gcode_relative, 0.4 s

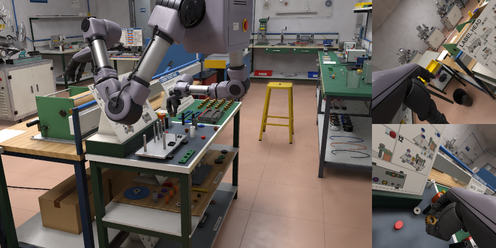R 439 -398 907, 4 -3 -100, 89 -46 5, 21, tips 15 27 124, 22 63 126, 5 63 125, -12 43 56, -28 40 51. L 438 231 1196, 13 16 -98, -99 11 -12, 96, tips 15 12 123, 26 -105 124, 5 -106 125, -16 -106 122, -40 -102 103. Base. Camera -515 1178 1424, 46 -84 -30, -88 -48 -2

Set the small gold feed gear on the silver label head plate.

T1 G91 G1 X-6.3 Y35.5 Z19.6 A0.1 B0.0 C15.7 S5.2
T1 M100 (thumb) -0.3 -2.3 0.7
T1 M100 (index) 0.0 1.0 0.1
T1 M100 (middle) 0.0 0.9 0.5
T1 M100 (little) -0.2 1.0 -0.1
